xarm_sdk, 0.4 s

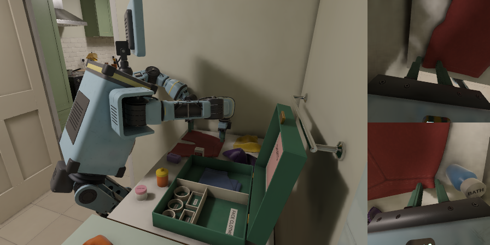R 636 -169 819, 0 1 -100, 83 56 0, 30. L 564 65 822, 3 2 -100, -82 -57 -4, 36. Base. Camera -236 -1012 1389, 53 77 -36, 82 -57 0
right.set_servo_cartesian([635.9, -169.0, 818.9, 179.8, -0.5, 124.3])
right.set_gripper_position(232)
left.set_servo_cartesian([563.6, 65.5, 822.3, -177.8, 0.0, -55.0])
left.set_gripper_position(278)
base.move(0.0, 0.0, 0.0)

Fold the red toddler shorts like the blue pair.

right.set_servo_cartesian([636.2, -168.7, 811.0, 179.8, -0.4, 124.3])
left.set_servo_cartesian([563.6, 65.6, 813.6, -177.8, -0.1, -55.0])
